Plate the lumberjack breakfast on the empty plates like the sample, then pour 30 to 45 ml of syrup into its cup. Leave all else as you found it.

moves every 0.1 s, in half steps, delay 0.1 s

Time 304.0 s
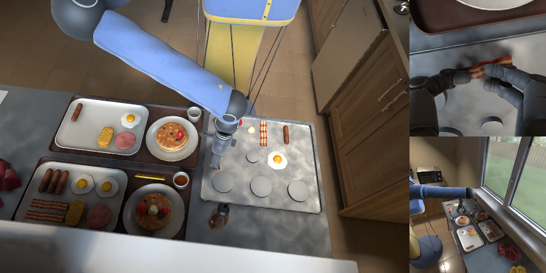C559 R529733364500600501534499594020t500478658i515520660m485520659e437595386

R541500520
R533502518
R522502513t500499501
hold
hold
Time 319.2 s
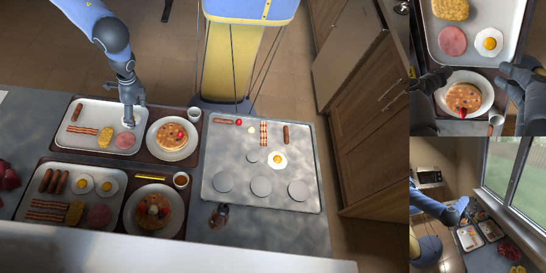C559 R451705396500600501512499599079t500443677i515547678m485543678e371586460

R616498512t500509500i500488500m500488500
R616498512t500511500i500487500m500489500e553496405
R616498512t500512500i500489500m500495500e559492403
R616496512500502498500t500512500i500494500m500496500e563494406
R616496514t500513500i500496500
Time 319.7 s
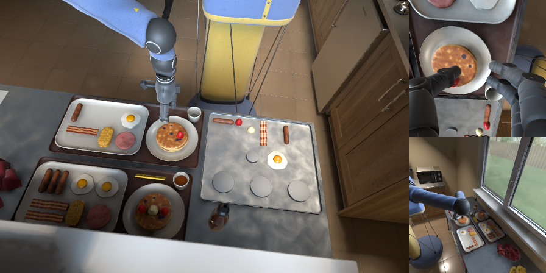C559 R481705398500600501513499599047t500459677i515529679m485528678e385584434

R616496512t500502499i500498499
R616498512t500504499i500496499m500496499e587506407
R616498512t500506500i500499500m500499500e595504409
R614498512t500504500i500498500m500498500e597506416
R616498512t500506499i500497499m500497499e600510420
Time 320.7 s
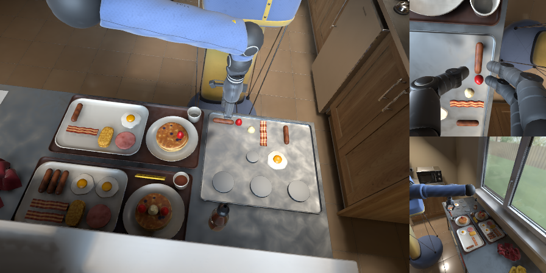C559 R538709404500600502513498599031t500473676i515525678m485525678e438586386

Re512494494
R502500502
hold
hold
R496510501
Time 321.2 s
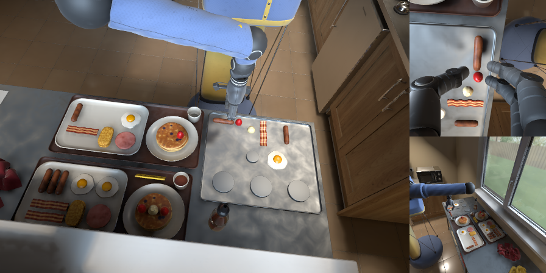C559 R540711404501600502513498599031t500473676i515526678m485525678e444585383

R484530500
R477548501500502502500
R481556502
R491550502
R498536502
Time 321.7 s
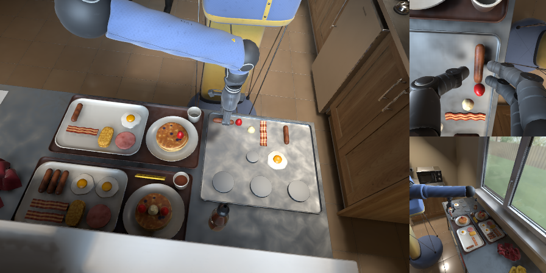C559 R536722404500600502514498599031t500473676i515526678m485526678e441592385

R501522494t500501500m500499500
R500508484t500504499i500498499m500497499
R497500477t500503500i500497500m500497500
R496496474t500501500i500499500m500499500e484494507
R498498475t500503499i500497500m500497500e491492504
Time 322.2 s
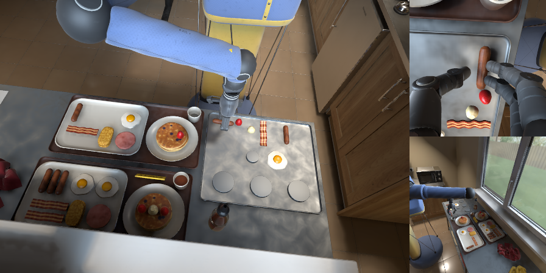C559 R535726400500600502514498599026t500476676i515524677m485523678e440596385

R500498475t500500501i500501500m500501500e491496504
R501500486t500499500e491498502
R502504502t500497501i500502501
R503508515t500497500i500502501m500503501
R504508511t500501500i500501501m500501501
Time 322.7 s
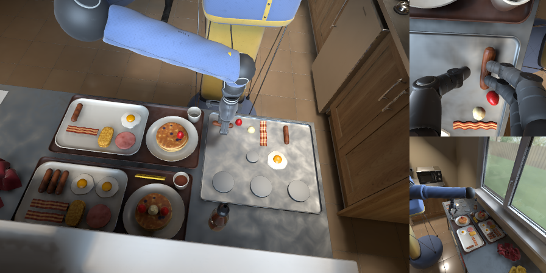C559 R535727397500600502514498599027t500475676i515525678m485524677e439595386

R503514507t500505500i500496500m500496500
R503512503t500505500i500495500m500495500
R503508503t500505500
R502506502t500504500i500496500m500496500
Ri500496500m500496500
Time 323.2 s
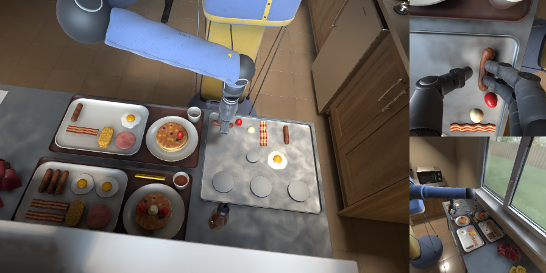C559 R535729398500600502514498599019t500480676i515521678m485521677e439597385

R502504500t500501500m500497501
Rt500501500i500501501m500501501
Rt500504499i500499500m500499500
R502496500t500500501i500498501m500499501
R502480500t500501499i500500501m500499500
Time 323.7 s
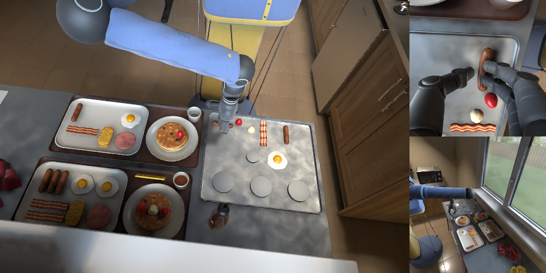C559 R535729398500600502514498599012t500484676i515518677m485518677e439597385

R502460502t500504499i500498500m500497500
R503444503t500499500i500499501m500500501
R503448503
R503472503500500500500
hold
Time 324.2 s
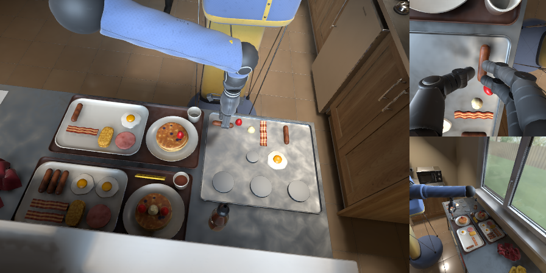C559 R535718398500600501514499599011t500483676i515517678m485517678e438590386

hold
hold
hold
hold
R502498509500502500500t500497501i500502500m500502500e498494502
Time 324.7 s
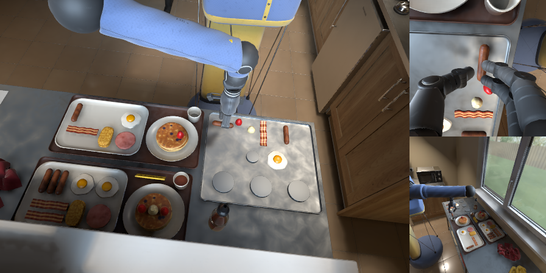C559 R535718397500600502514498599012t500483676i515516678m485517678e438590386

R501498513t500490501i500510500m500509500e498496502
R503496515500502500500t500491500
R503498515500504500500
hold
Rt500499500
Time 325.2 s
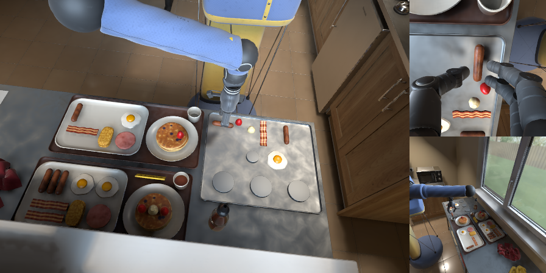C559 R535718400500600502517498599030t500473677i515526678m485525678e438589386

hold
hold
R502514502
R502532502
R502542502
R502538500t500505500i500495500m500495500
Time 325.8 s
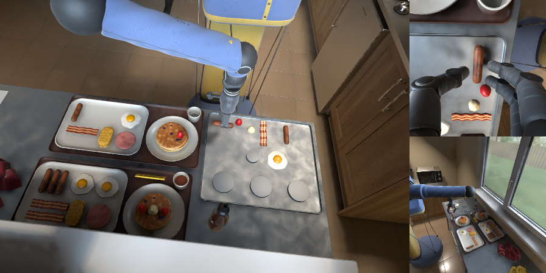C559 R535722400500600502517498599031t500473677i515526678m485526678e438592386

R502530502i500494500m500494500
R502522502t500505500i500494500m500494500
R502512502t500505500i500494500m500495500
Rt500503499i500497499m500497499
Rt500505498i500496498m500495498
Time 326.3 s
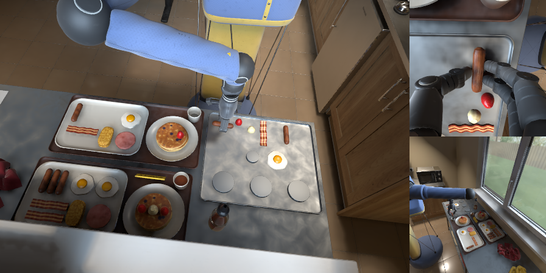C559 R535729400500600501517499599019t500479676i515520679m485519679e439598386

Rt500506498i500496498
hold
R503498505
R503486505t500502500
R502468502
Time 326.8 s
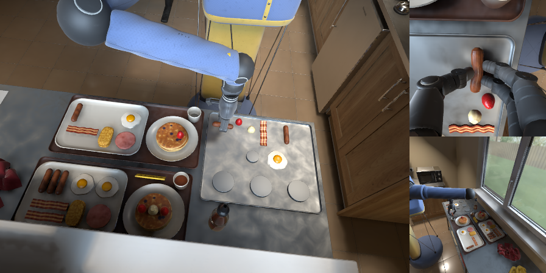C559 R535729400500600501517499599011t500483675i515517677m485516677e439598386

R502446500e491460504
R502438500e493452503
R503456503
hold
R502498500
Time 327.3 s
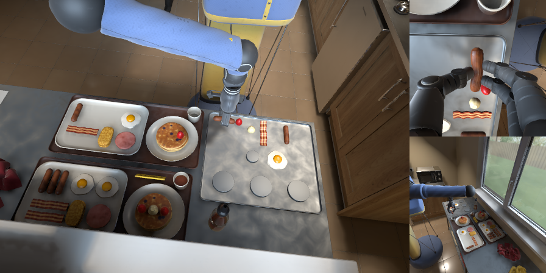C559 R535718400500600501517499599012t500483676i515517677m485516677e438589386

hold
hold
hold
R489466504502492500500
R472438504504484499500
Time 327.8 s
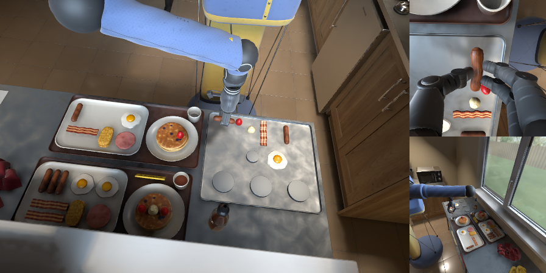C559 R535718400500600502517498599012t500483676i515517677m485516677e438589386

R444432503504478499500
R416446507506474499500e410452561
R398462507510470500500m500498500
R391476508510468502500
R392488506510468502500t500503499
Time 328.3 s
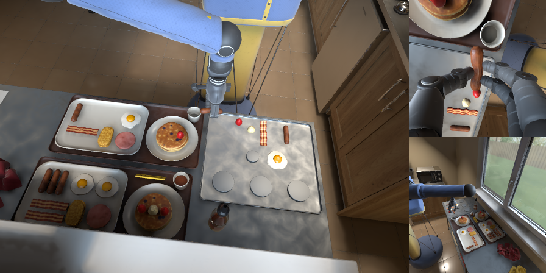C559 R518705401500600507496493600012t500483676i515517677m485516677e420578398

R394494506510466502500e424490571
R391496508509466504500m500498499
R391496508509464506500i500497500
R393498508511464507500
R393498508511462507500e454494555
